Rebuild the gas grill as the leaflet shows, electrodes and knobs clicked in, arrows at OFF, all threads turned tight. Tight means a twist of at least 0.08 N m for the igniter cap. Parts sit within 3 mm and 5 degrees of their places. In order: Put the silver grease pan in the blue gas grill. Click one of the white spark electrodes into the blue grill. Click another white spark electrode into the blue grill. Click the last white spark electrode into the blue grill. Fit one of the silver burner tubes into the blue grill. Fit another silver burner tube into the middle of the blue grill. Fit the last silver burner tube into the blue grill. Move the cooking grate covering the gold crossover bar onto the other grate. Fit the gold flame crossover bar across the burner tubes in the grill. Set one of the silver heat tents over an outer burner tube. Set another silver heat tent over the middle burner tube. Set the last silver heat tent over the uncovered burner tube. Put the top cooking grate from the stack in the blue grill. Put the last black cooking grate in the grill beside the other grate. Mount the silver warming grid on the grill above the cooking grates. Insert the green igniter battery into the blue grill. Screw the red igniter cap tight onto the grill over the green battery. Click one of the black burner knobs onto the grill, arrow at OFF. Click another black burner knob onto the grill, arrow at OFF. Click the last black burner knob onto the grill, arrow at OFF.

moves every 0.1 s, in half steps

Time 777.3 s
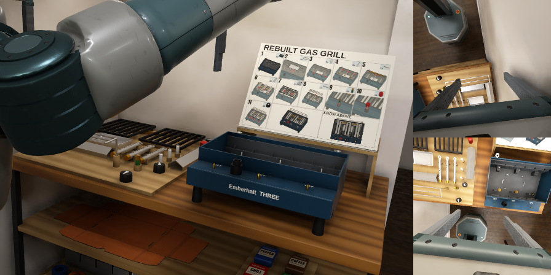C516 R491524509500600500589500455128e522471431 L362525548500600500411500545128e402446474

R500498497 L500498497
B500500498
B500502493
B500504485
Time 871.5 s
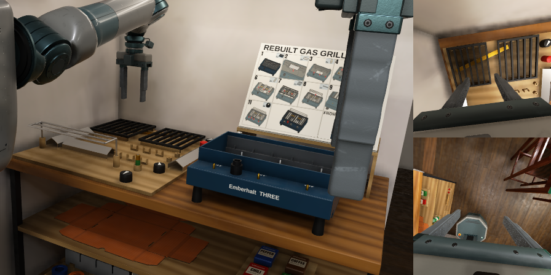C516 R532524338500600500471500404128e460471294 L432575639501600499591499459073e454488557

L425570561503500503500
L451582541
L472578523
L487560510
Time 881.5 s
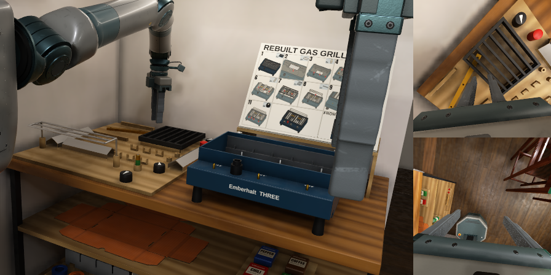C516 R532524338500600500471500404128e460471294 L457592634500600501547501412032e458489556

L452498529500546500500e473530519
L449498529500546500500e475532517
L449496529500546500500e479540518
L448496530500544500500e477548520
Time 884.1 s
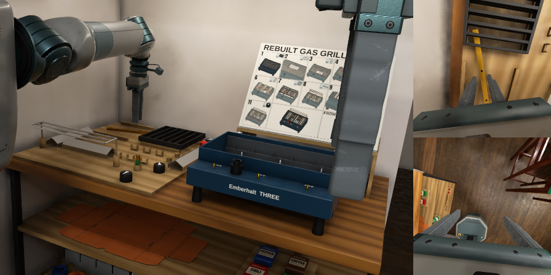C516 R532524338500600500471500404128e460471294 L437597648500600500486500401032e444511565

L496544496
L497546497
L496540499
L497530500
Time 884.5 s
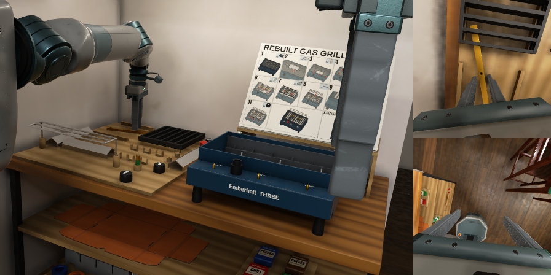C516 R532524338500600500471500404128e460471294 L436605647500600500486500401032e442515565

L497518497
hold
hold
L497496500500500500468
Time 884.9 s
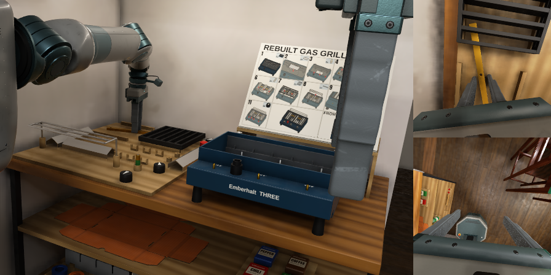C516 R532524338500600500471500404128e460471294 L436607647500600500486500401032e442516566

hold
L496498499
hold
hold
hold
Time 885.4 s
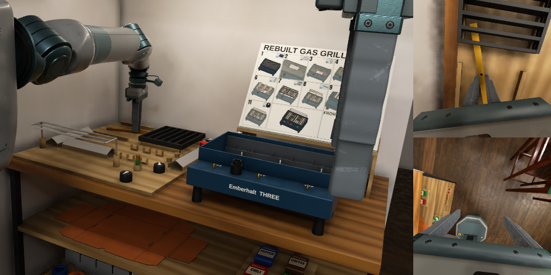C516 R532524338500600500471500404128e460471294 L436607647499600500486500401017e441516566

L490496499
L482494502
L466494503
L452494506500500497500
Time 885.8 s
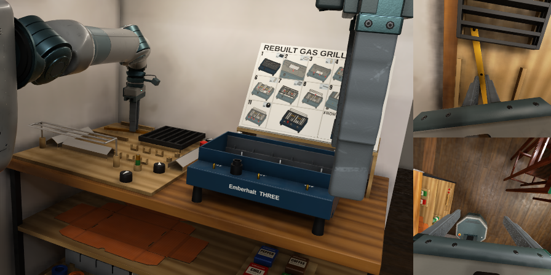C516 R532524338500600500471500404128e460471294 L433607648500600500486500401017e440517566

L443496506
L442498507
L448498507
L456494504
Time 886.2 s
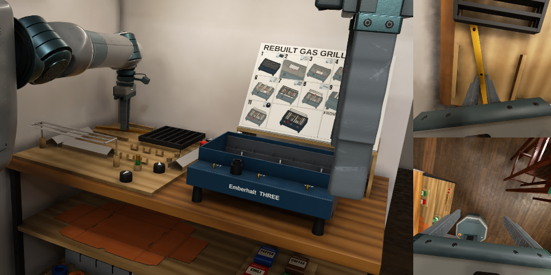C516 R532524338500600500471500404128e460471294 L423607650500600500487500401017e435522567

L472478503
L486456500
L497422494
L503396486500502500500
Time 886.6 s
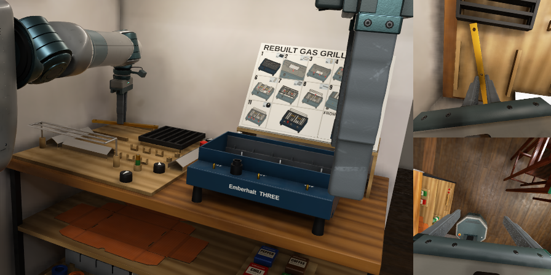C516 R532524338500600500471500404128e460471294 L421598650501600500486500401017e435520567

L515380470
L524380453500504500500
L538392433500504500500
L548408415499506501500
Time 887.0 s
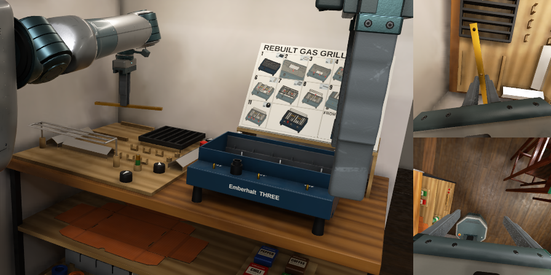C516 R532524338500600500471500404128e460471294 L426579642502600501484502401017e450505562

L557430399
L563448391497506503500
L570466387
L573478386497506500500
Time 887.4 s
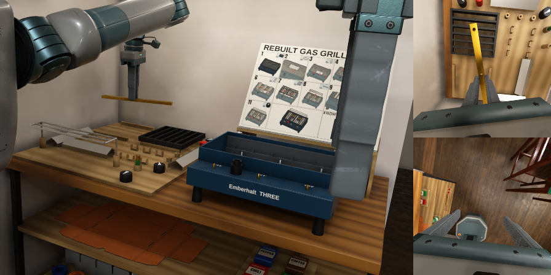C516 R532524338500600500471500404128e460471294 L437570624501600501481501402017e469488549

L576488386497506500500
L577494388497506500500
L580496388497506500500
L583498391497508500500
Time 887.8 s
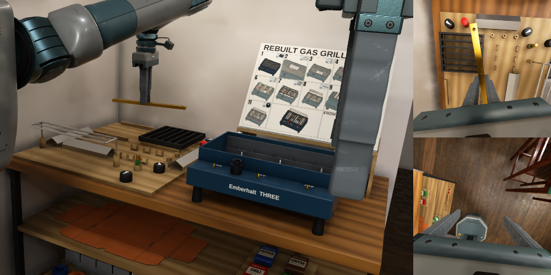C516 R532524338500600500471500404128e460471294 L451569604501600501478501403017e484479533

L587498395
L589498399499506501500
L593498401499506501500
L594496405499508501500
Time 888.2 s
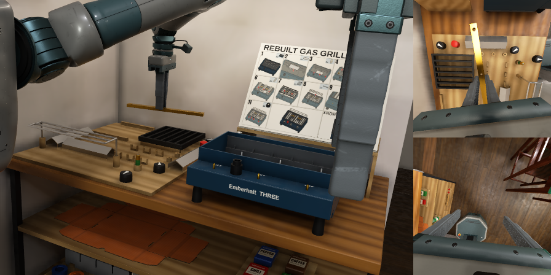C516 R532524338500600500471500404128e460471294 L467570587500600501474501403017e496474515

L600496408499508499500
L603496413499506499500
L606498419499506499500
L608498422499506499500
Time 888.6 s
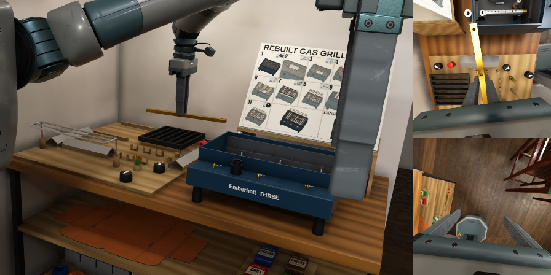C516 R532524338500600500471500404128e460471294 L485569572500600501470501405017e504472497

L613496426499506499500
L613496429499506499500
L614496433499506499500
L617496436499506499500
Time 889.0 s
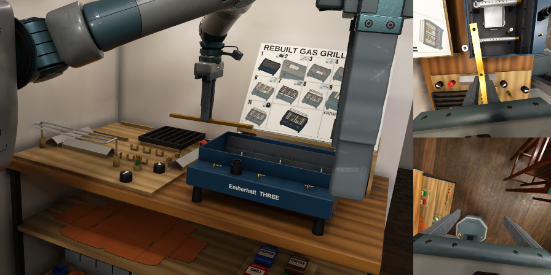C516 R532524338500600500471500404128e460471294 L505569560500600500467500406017e510474481

L620496441499506499500
L621496443500506500500
L621498446501506499500
L623498447500506497500
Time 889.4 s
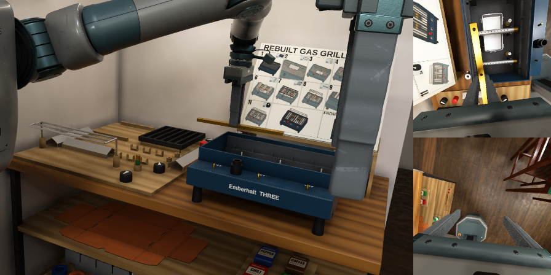C516 R532524338500600500471500404128e460471294 L527569550499600500463500407017e513478470

L624498448500506497500
L623502453500506497500
L614520456
L599538463500504497500
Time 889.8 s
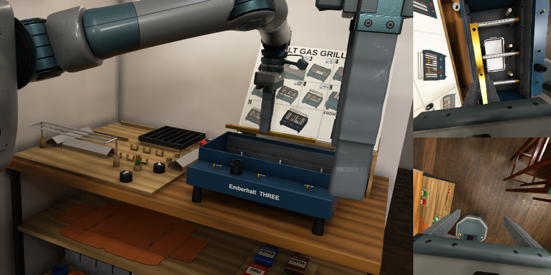C516 R532524338500600500471500404128e460471294 L548571542500600500460500408017e515484465

L569556473499504499500
L541564484
L517556494
L504540499
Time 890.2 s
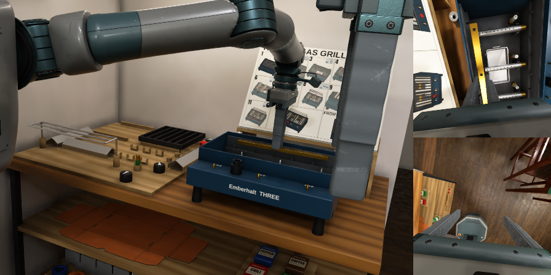C516 R532524338500600500471500404128e460471294 L556582539500600500459500409017e518492466

L499520499
hold
hold
hold
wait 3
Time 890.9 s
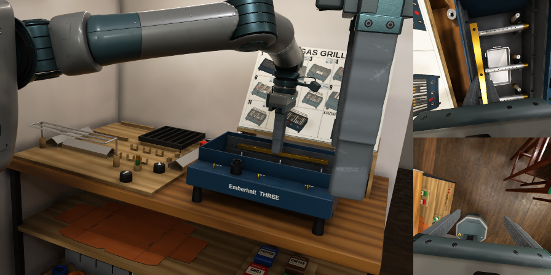C516 R532524338500600500471500404128e460471294 L556584539500600500459500409017e518494466

hold
L497498500501502499500
L496502499
L497506497501502499500
L497508497
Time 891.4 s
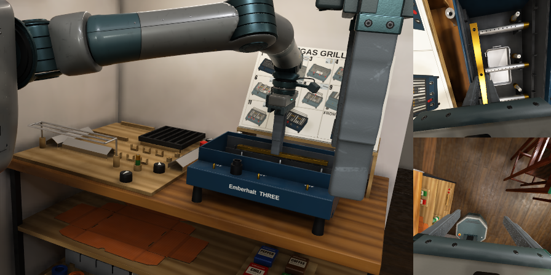C516 R532524338500600500471500404128e460471294 L556585539501600500458501409017e518494466

L499508499
L497508500
L497508500
L497508500
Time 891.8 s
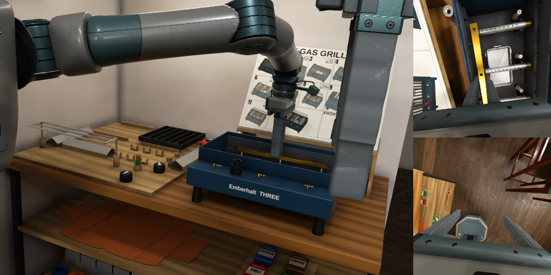C516 R532524338500600500471500404128e460471294 L556587539501600500458501409017e518496466

L499508499
L497508497
L497506497
hold
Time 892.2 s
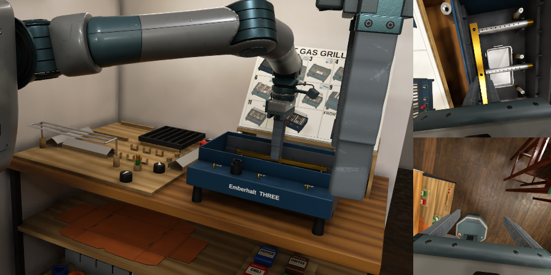C516 R532524338500600500471500404128e460471294 L556589539501600500458501409017e519497466

hold
hold
L497496500500500500510
L497496500500500500504
L497494500
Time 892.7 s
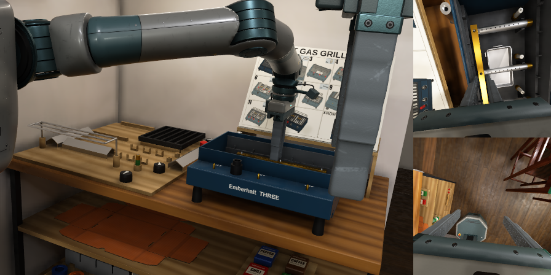C516 R532524338500600500471500404128e460471294 L556589539501600500458501409021e519497466

L499484499
L499470499
L497444497
L493424499500498500500
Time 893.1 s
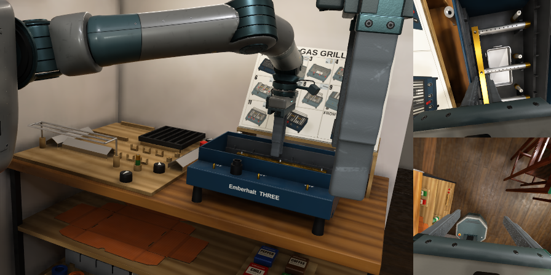C516 R532524338500600500471500404128e460471294 L556585539501600500458500409021e518494466

L477418509501486499500
L455428520500472500500
L435452531500462500500
L424476540500458500500
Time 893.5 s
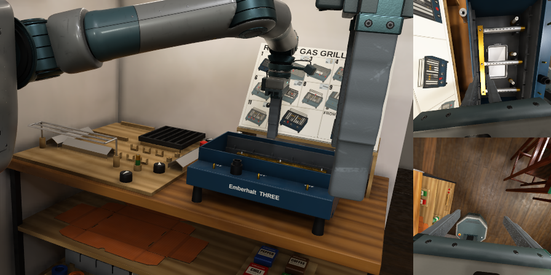C516 R532524338500600500471500404128e460471294 L550573542501600501470501405021e516487466

L420490541500456500500
L421496540500454500500
L424496537501454501500
L425498536500454503540
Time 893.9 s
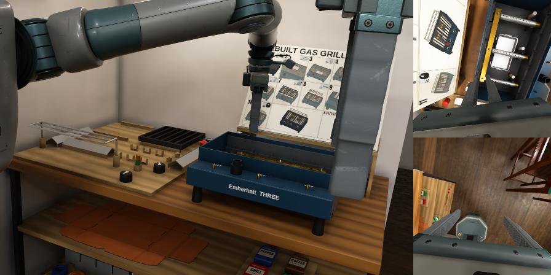C516 R532524338500600500471500404128e460471294 L537572549501600501497501400021e516485469

L425496536500454500540
L428498536500454500540
L429496534500454500514
L431496536500454500500
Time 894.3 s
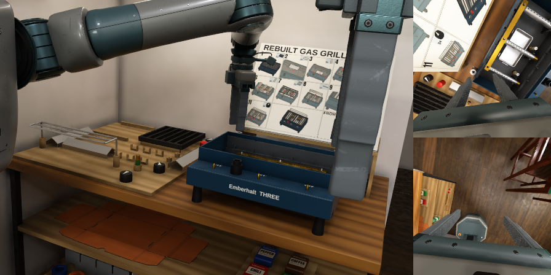C516 R532524338500600500471500404128e460471294 L525572556500600501525501403066e515485473

L431496533500456500500
L431498533500456500500
L429500534500454500500
L431502536500454500500
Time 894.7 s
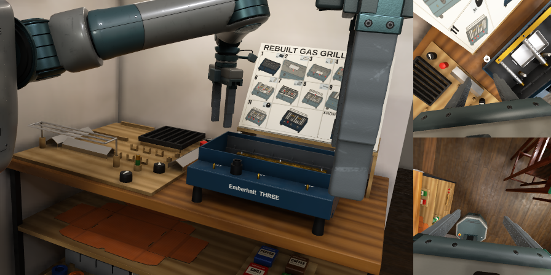C516 R532524338500600500471500404128e460471294 L513572562500600501550500414066e514485479

L429508534500454500500
L429516534500456500500
L431528533500454500500
L435540531500456500500
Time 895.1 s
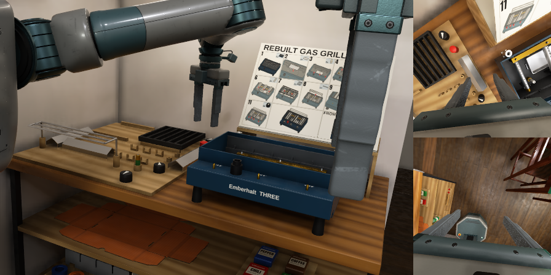C516 R532524338500600500471500404128e460471294 L501575569500600500572500431066e513488487

L445554527500456500500
L455566523500458500500
L469568514501462501500
L482564507501470501500
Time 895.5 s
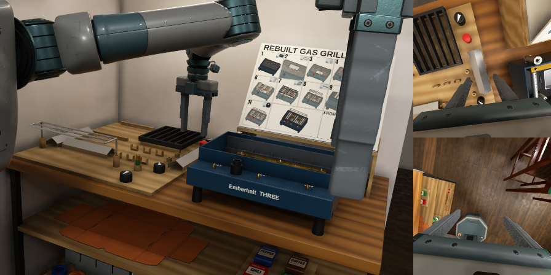C516 R532524338500600500471500404128e460471294 L494586573500600500587500451066e513495494

L492552503500482500500
L494538500
L496520499
hold
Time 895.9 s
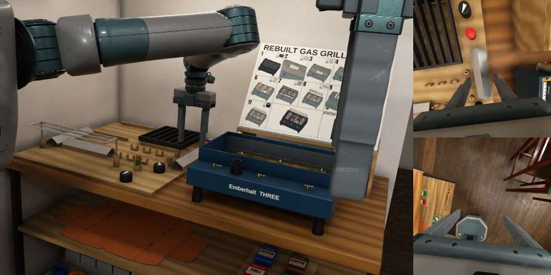C516 R532524338500600500471500404128e460471294 L493594573500600500591500459066e513499496

L499500499
hold
hold
hold
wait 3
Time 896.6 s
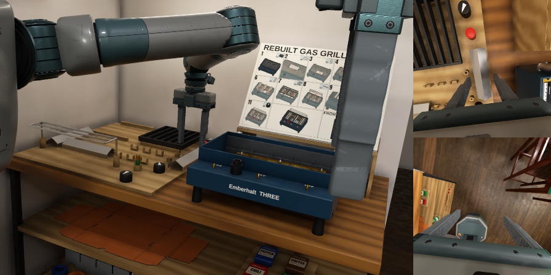C516 R532524338500600500471500404128e460471294 L493594573500600500591500458066e513500496

L494516497
L492536497
L492554497501498499500
L493558499
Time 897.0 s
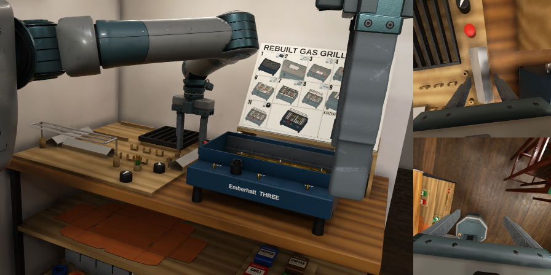C516 R532524338500600500471500404128e460471294 L492601573500600500591500459066e514502497

L496550499
L497536497
L499520499
hold
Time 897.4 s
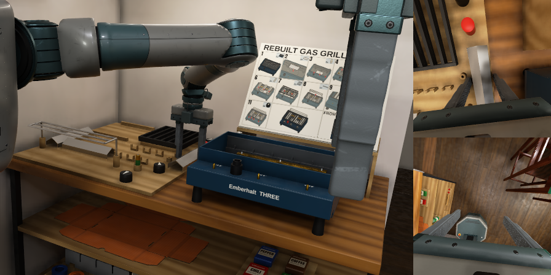C516 R532524338500600500471500404128e460471294 L492608573500600500591500459066e514507498

hold
L496498499500500500460
L496498499500500500460
L497498497500500500460
L499498499500500500490
L499498499500500500490
L499498499500500500490
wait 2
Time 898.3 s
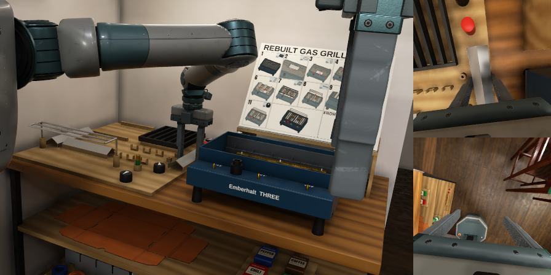C516 R532524338500600500471500404128e460471294 L492608573500600501591500459054e514507498

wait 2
L497480500
L499462499
L500430497
L501406493
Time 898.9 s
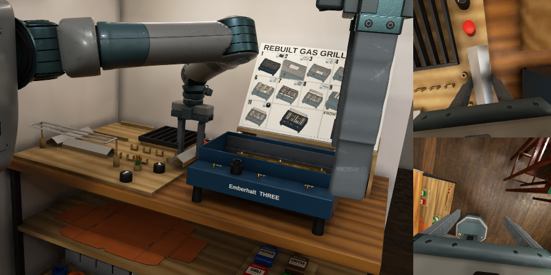C516 R532524339500600500471500404128e460471294 L492603573500600500591500459054e514504497

L506386489
L511378480
L522378469499502501500
L532386456
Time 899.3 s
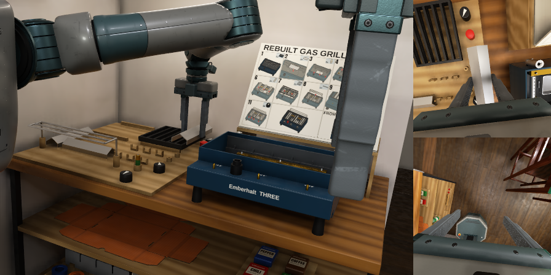C516 R532524338500600500471500404128e460471294 L494583570500600501591500459054e514493491

L548402440
L559420426
L569446413
L574468405
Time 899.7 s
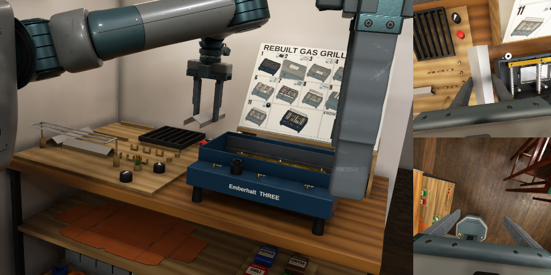C516 R532524338500600500471500404128e460471294 L504568558500600500591500458054e515486476

L577486402
L577496402
L573508406
L565522415
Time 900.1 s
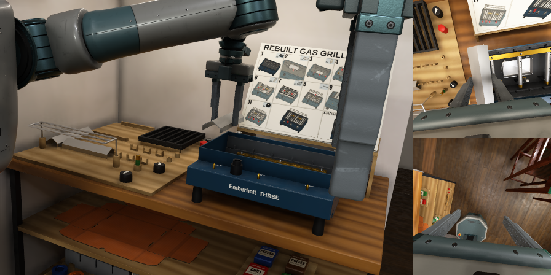C516 R532524338500600500471500404128e460471294 L518567542499600500591501459054e516487458

L546538439
L528550463
L511548483
L503536494
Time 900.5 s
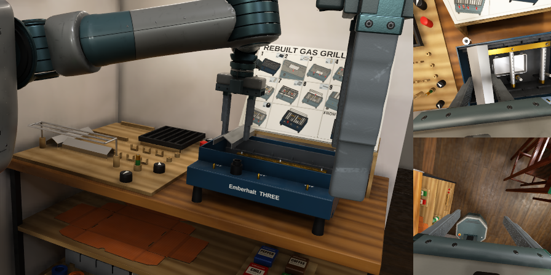C516 R532524338500600500471500404128e460471294 L524575533499600500591501458054e517493451

L499518499
hold
L497498497
hold
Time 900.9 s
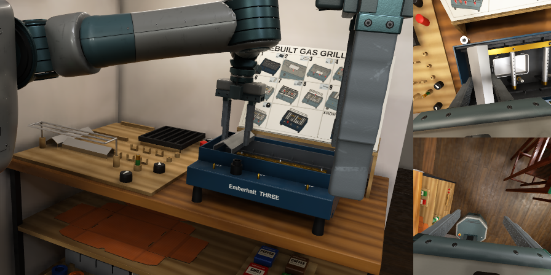C516 R532524338500600500471500404128e460471294 L524578533500600500591500458054e518494451

hold
hold
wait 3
L497508500
L497522503501500499500
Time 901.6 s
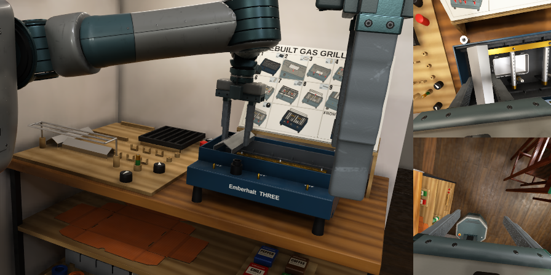C516 R532524338500600500471500404128e460471294 L524579533500600500591500458054e518495451

L497536503
L497540500
L497534500
L497526500
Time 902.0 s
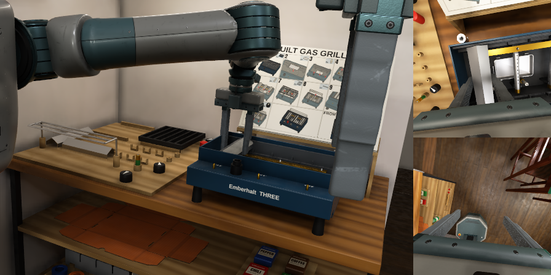C516 R532524338500600500471500404128e460471294 L524586534500600501591500458054e518499451

L497518500
L497512497
L497506497
hold
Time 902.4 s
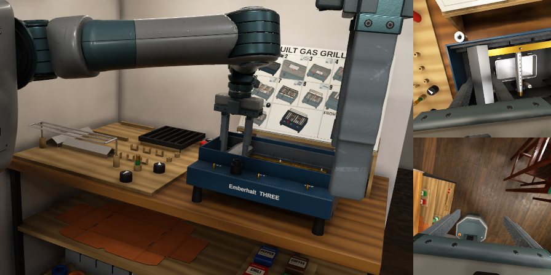C516 R532524338500600500471500404128e460471294 L524589534500600501591500458054e519501451

hold
hold
L497500500500500500510
L497500500500500500507
hold
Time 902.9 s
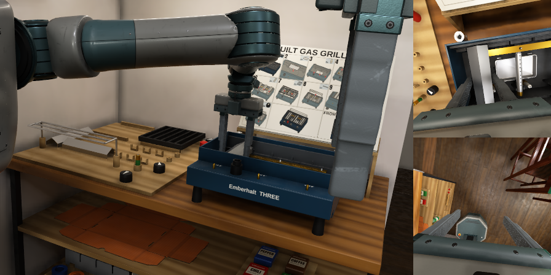C516 R532524338500600500471500404128e460471294 L524589534500600501591500458061e519501451

hold
L499494499
L499484499
L497468497
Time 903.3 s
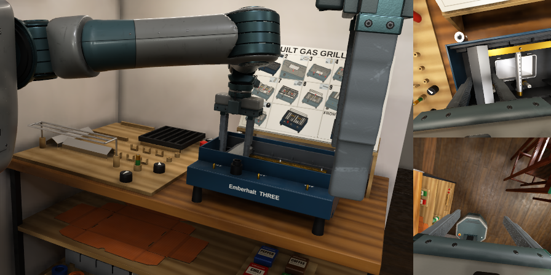C516 R532524338500600500471500404128e460471294 L525588534500600501591500458061e519501451

L494444500500494500500
L487424501500488500500
L469408509500480500500
L445402519500472500500
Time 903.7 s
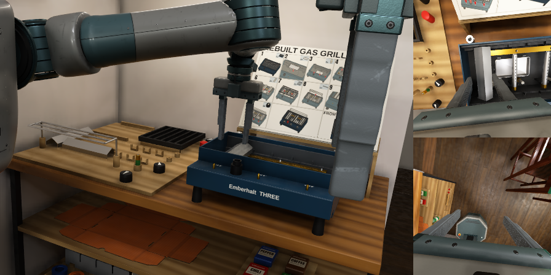C516 R532524338500600500471500404128e460471294 L522575535500600501594500466061e518494451

L418414532500466500500
L396436540500464500500
L381462546500462500500
L376480546500462500500
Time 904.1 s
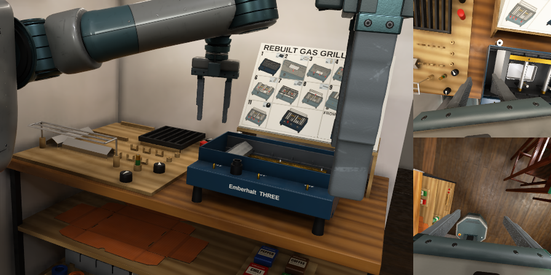C516 R532524338500600500471500404128e460471294 L504565542501600501599499487061e516486457

L374490547500460500500
L373494549501458501500
L372496547500456503500
L372498547500456503505
